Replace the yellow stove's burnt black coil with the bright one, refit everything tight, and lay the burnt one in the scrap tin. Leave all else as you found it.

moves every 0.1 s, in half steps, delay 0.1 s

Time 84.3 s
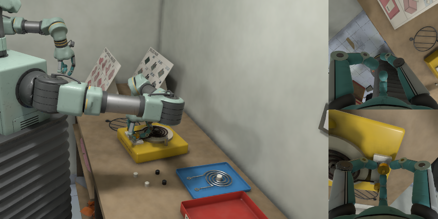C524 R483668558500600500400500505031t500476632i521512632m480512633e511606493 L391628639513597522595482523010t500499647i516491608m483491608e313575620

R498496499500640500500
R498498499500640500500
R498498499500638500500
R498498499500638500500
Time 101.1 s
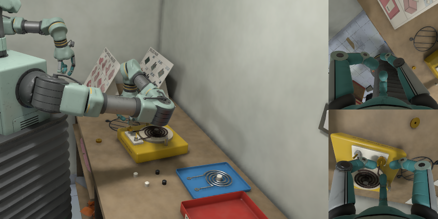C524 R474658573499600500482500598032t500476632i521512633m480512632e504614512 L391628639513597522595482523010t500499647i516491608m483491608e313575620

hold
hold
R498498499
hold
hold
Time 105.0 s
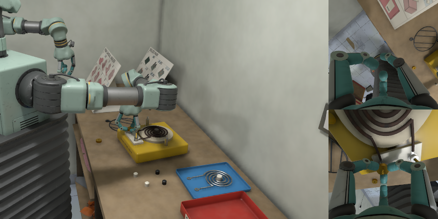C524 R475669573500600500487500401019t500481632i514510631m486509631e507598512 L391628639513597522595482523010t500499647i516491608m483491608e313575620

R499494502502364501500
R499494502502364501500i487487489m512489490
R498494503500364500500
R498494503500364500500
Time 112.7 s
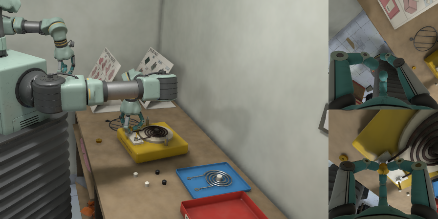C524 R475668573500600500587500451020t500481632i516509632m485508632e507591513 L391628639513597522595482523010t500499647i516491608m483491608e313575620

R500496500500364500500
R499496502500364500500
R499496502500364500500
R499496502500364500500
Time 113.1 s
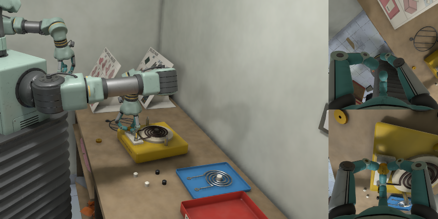C524 R475668573500600500597500524020t500481632i516509631m485508632e506588514 L391629639513597522595482523010t500499647i516491608m483491608e313575620

R497496501500364500500
R497496501500364500500
R497496501500372500500
R498496499500412500500
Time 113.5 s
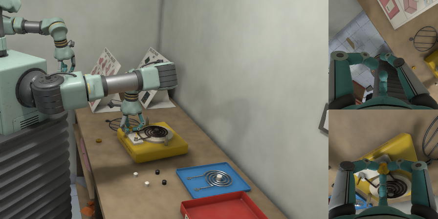C524 R475668573500600500536500593020t500481632i516509631m485508631e505583515 L391629639513597522595482523010t500499647i516491608m483491608e313575620

R498496499500458500500
Rt500505497i493494495m508499495
Rt500503498i495494496m507500497
hold
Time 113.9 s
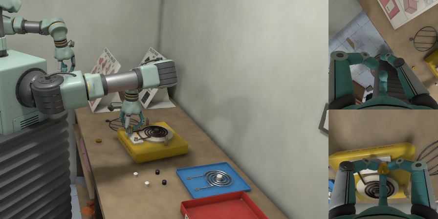C524 R475668573500600500518500598021t500481632i517509632m485508631e505582515 L391629639513597522595482523010t500499647i516491608m483491608e313575620

Rt500504498
R497496498i494495496m506499497
R497496498500502500500t500502499i497498498m503499498
R496496500500506500500t500500499i499500500m500499500
R496496500500532500500t500498500i501501500m499501500
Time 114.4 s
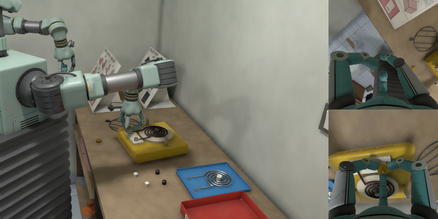C524 R475668573500600500519500598021t500480632i517509632m485509632e505582515 L391629639513597522595482523010t500499647i516491608m483491608e313575620

R496496500500578500500t500497500i502501500m498502500
R498498499500616500500t500497500i503502500m498502500
R499498497500634500500m498501499
R499498497500638500500t500499500i502501500
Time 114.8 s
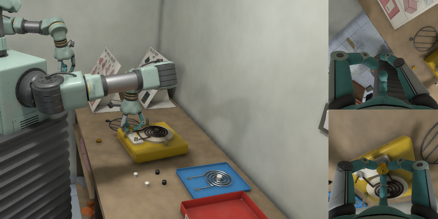C524 R475668574500600500565500576028t500477632i519510632m482511632e505585515 L391629639513597522595482523010t500499647i516491608m483491608e313575620

R499498497500640500500
R499498497500640500500
R499498497501638498500
R499498497500638500500
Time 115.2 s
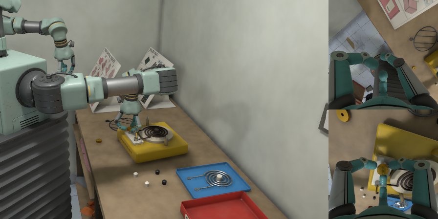C524 R475668574500600500600500498030t500476632i520511632m481511632e506589513 L391629639513597522595482523010t500499647i516491608m483491608e313575620

R498498496500638500500
R499498497500640500500m499501500
R498496499500640500500i500501500
R498496499500640500500m499501501
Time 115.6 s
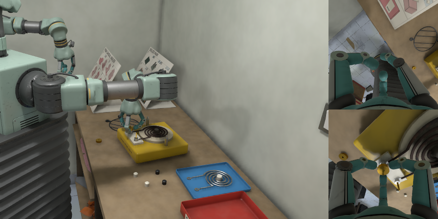C524 R475668574500600500562500422030t500476632i520511632m481511632e507594512 L391629639513597522595482523010t500499647i516491608m483491608e313575620

R498498499500638500500
R499498497500638500500i500501501m499500501
R499498497500638500500
R499498497500638500500
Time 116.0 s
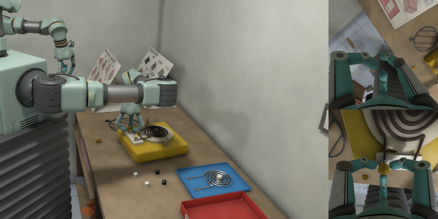C524 R475668574500600500479500402031t500476632i521512632m480512633e507600511 L391629639513597522595482523010t500499647i516491608m483491608e313575620

R498498499500638500500
R498498499500640500500
R498498499500640500500
R498498499500638500500
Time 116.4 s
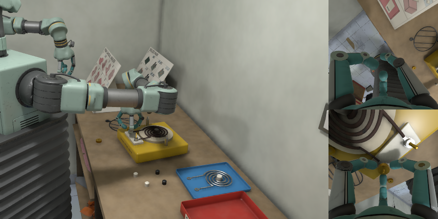C524 R475668574500600500411500454032t500476632i521512633m479512633e507606510 L391629639513597522595482523010t500499647i516491608m483491608e313575620

R499498497500638500500
R499496497500638500500
R499496497500638500500
R498498499500638500500
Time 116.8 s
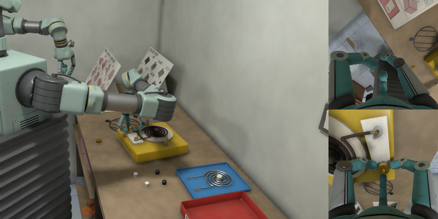C524 R475668574500600500404500529032t500476632i521512633m479512633e506610510 L391629639513597522595482523010t500499647i516491608m483491608e313575620

R498498499500638500500
R498498499500640500500
R498498499500640500500
R499498497500612500500
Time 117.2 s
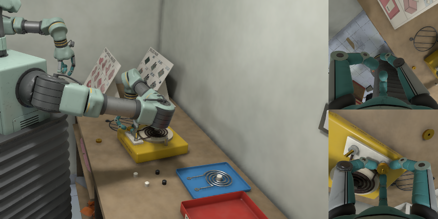C524 R475668574500600500472500596032t500476632i521512633m479512633e504619510 L391629639513597522595482523010t500499647i516491608m483491608e313575620

R499498497500564500500
R499498497500524500500
hold
hold
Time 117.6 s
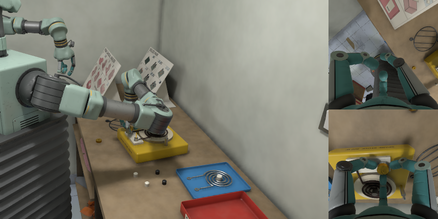C524 R475668574500600500512500599032t500476632i521512633m479512633e503621510 L391629639513597522595482523010t500499647i516491608m483491608e313575620

hold
R498496499500494500500t500505501i495497500m504498500
R498496499500490500500
R498496499500478500500m505498500
R499498497500462500500t500499500i495497500m505498500
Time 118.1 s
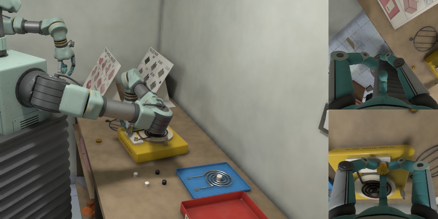C524 R475668574500600500508500600025t500479633i517510633m482510633e503621510 L391629639513597522595482523010t500499647i516491608m483491608e313575620

R499498497500426500500i495497500m500500499
R498498499500392500500t500501498i498498498m503499498e506480501
R499498497500372500500t500505497i495496495m506496495
R500498496500366500500t500508495i492493492m510494493
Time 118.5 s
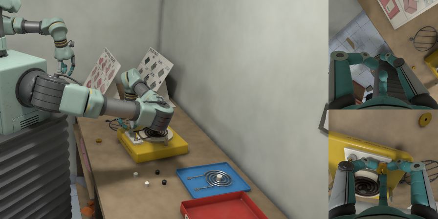C524 R475668574500600500459500591022t500479633i514510633m484509632e504617510 L391629639513597522595482524010t500499647i516491608m483491608e313575620

R502496497500364500500t500509496i491493493m510494494
R501496498500364500500
R501496498500364500500
R501496498500366500500
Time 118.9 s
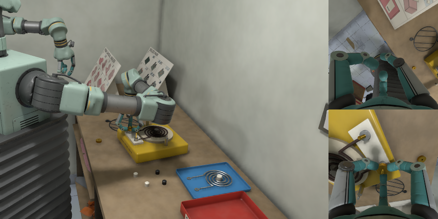C524 R475668573500600500404500528020t500480632i514510632m485509631e506610510 L391628639513597522595482523010t500499647i516491608m483491608e313575620

R503496499500364500500t500507496
R502496501500364500500
R502496501502364501500
R502496501502364501500
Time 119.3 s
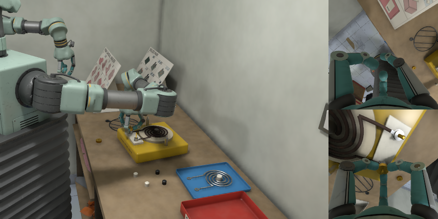C524 R475668573500600499416500445019t500481632i514510632m486509631e507604511 L391628639513597522595482523010t500499647i516491608m483491608e313575620

R502496501502364501500
R501496503500364500500
R499494502500364500500
R499496502501364498500
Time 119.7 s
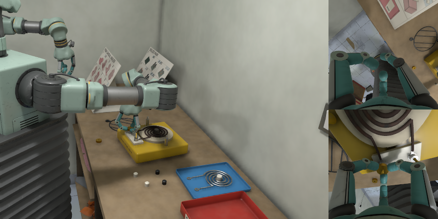C524 R475668573500600499487499401020t500481632i513510632m486510631e507598512 L391628639513597522595482523010t500499647i516491608m483491608e313575620

R499496502503364499500
R498496503500364500500
R496496502500364500500
R496496502500364500500
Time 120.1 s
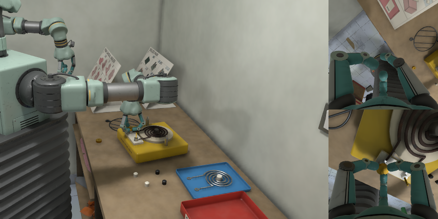C524 R475668573500600500558500419020t500481632i513510632m486509632e507594512 L391629639513597522595482523010t500499647i516491608m483491608e313575620

R496496502500364500500
R496496502500364500500
R496496500500364500500
R496496500500364500500i493492494m509494493
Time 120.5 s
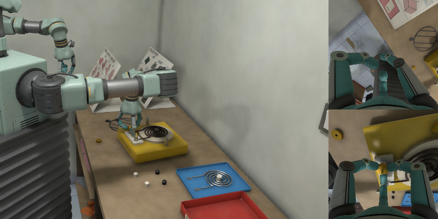C524 R475668573500600500600500502019t500481632i513510632m486509632e506588514 L391629639513597522595482523010t500499647i516491608m483491608e313575620

R496496500500364500500
R496496500500364500500
R497496498500364500500
R497496498500372500500
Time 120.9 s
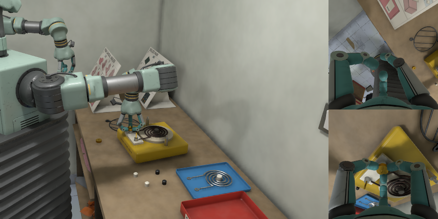C524 R475668574500600500563500577019t500481632i513510632m486509631e505584515 L391629639513597522595482523010t500499647i516491608m483491608e313575620

R497496498500412500500
R498496496500456500500
hold
Rt500505498i496494498m506495496
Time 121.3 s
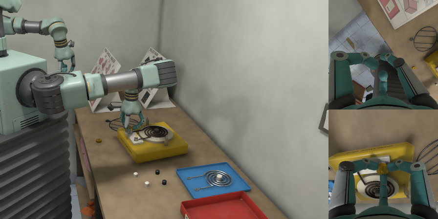C524 R475668574500600500518500598019t500481632i514510632m486509631e505582515 L391629639513597522595482523010t500499647i516491608m483491608e313575620

Rt500505497i495494497m507495495
Ri496495497m506496496
R499496497500506500500t500502499i498498499m502498499
R499496497500516500500t500499500i500500499m499500500
R499496497500556500500t500498500i501501500m498501500
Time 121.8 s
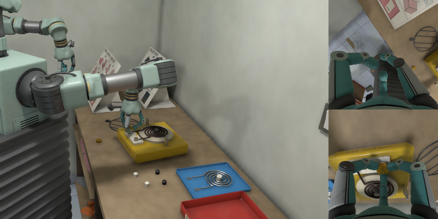C524 R475668574500600500521500598021t500480632i514510633m485510632e505582515 L391629639513597522595482523010t500499647i516491608m483491608e313575620

R499498497501600498500t500497499i502502499m497501499
R499498497501630498500t500496499i503502499m497501499
R499498497500638500500
R499498497500638500500t500499500
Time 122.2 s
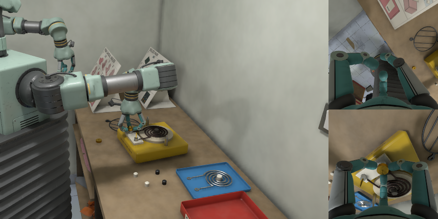C524 R475668574500600500580500560028t500476632i517512632m482511631e506585514 L391628639513597522595482523010t500499647i516491608m483491608e313575620

R499498497500638500500i503500501m498501501
R499498497500638500500t500501501
R499496497500640500500m498500501
R499498497500640500500
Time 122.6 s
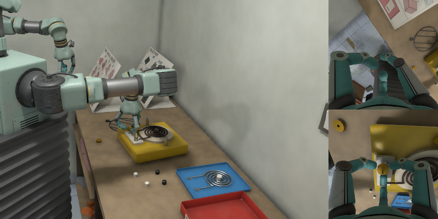C524 R475668573500600500597500477031t500476632i520512633m480512632e506590513 L391629639513597522595482523010t500499647i516491608m483491608e313575620

R498498499501640498500i501500500
R498498499501638498500
R498496499500638500500
R499496497500638500500
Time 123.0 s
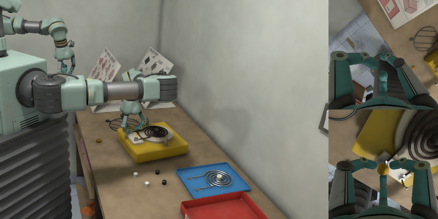C524 R475668574500600500553500415031t500476633i520512633m480512632e507593512 L391629639513597522595482523010t500499647i516491608m483491608e313575620

R499498497500640500500
R499498497501638498500
R498498499500638500500
R498498499500638500500
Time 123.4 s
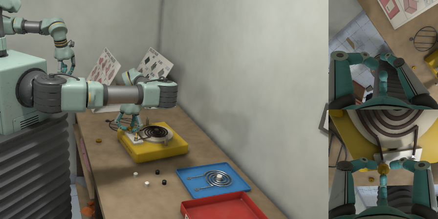C524 R475668573500600500459500409031t500476633i520512633m480512632e507600511 L391629639513597522595482523010t500499647i516491608m483491608e313575620

R498498499500640500500
R499498497500640500500
R499498497500638500500
R499498497500638500500
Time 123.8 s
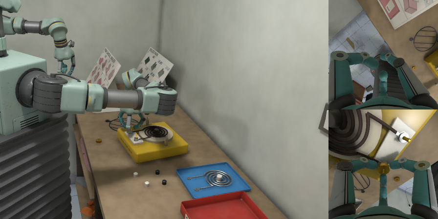C524 R475668574500600500407500464031t500476633i520512633m480512632e507605511 L391629639513597522595482523010t500499647i516491608m483491608e313575620

R498498499500638500500
R498498499500638500500
R498498499500638500500
R499498497500638500500
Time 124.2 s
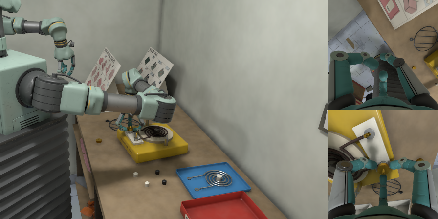C524 R475668574500600500419500558031t500476633i520512633m480512632e505613510 L391629639513597522595482523010t500499647i516491608m483491608e313575620

R499498497500640500500
R499498497500640500500
R498498499500630500500
R498498499500588500500
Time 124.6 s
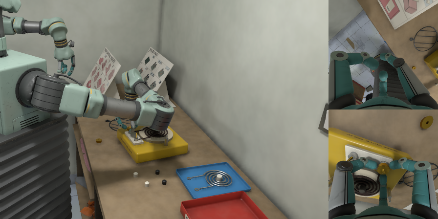C524 R475668574500600500493500600031t500476633i520512633m480512632e503620510 L391629639513597522595482523010t500499647i516491608m483491608e313575620

R498496499500542500500
R499496497
hold
hold
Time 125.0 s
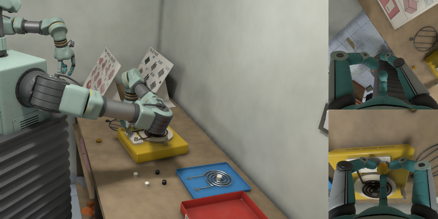C524 R475668573500600500511500599031t500476633i520512633m480512632e503621510 L391629639513597522595482523010t500499647i516491608m483491608e313575620

R498498499500496500500t500505500i496497500m504498500
R498498499500490500500
R498498499500478500500t500505500i496497500m504498500
R499498497500462500500t500499500i495497500m504498500
R499496497500426500500i499500500m504498500
